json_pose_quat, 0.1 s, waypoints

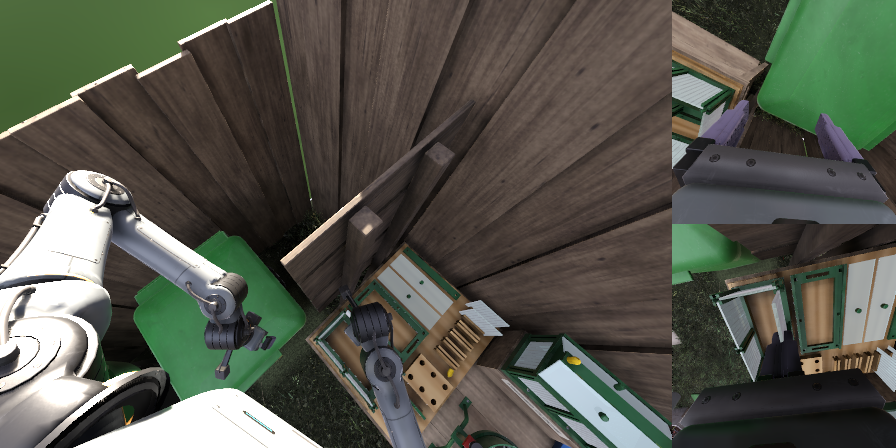R 266 -22 246, 0 0 -100, 95 -31 0, 3. L 110 230 235, 0 0 -100, 0 100 0, 94. Base. Camera 211 28 1019, 35 19 -92, 48 -88 0
{"right": {"position": [0.266, -0.022, 0.246], "rotation": [0.002, 0.810, 0.587, -0.001], "gripper": 0.003}, "left": {"position": [0.110, 0.230, 0.235], "rotation": [0.000, 0.000, 1.000, 0.000], "gripper": 0.094}, "base": [0.000, 0.000, 0.000]}

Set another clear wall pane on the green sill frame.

{"right": {"position": [0.266, -0.022, 0.214], "rotation": [-0.002, 0.810, 0.587, 0.001], "gripper": 0.000}, "left": {"position": [0.111, 0.230, 0.235]}, "base": [0.001, 0.000, 0.000]}
